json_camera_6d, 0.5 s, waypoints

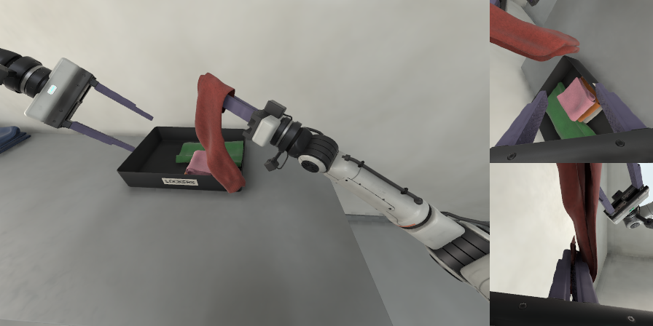R -68 -158 366, -83 -54 15, -40 38 -83, 4. L -271 -79 416, 69 42 59, -47 88 -8, 80. Base. Head 6 43. Camera 514, 0 -73 -68
{"right": {"position": [-0.068, -0.158, 0.366], "rotation": [-0.395, 0.750, 0.531, -0.401, 0.379, -0.834], "gripper": 0.004}, "left": {"position": [-0.271, -0.079, 0.416], "rotation": [0.552, 0.226, -0.803, -0.472, 0.878, -0.077], "gripper": 0.080}, "base": [0.000, 0.000, 0.000], "head": [0.099, 0.750]}

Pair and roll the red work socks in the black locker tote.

{"right": {"position": [-0.068, -0.156, 0.365], "rotation": [-0.529, 0.830, 0.180, -0.207, 0.080, -0.975], "gripper": 0.000}, "left": {"position": [-0.271, -0.080, 0.416], "rotation": [0.552, 0.226, -0.803, -0.472, 0.878, -0.077], "gripper": 0.080}, "base": [0.000, 0.000, 0.000], "head": [0.101, 0.749]}
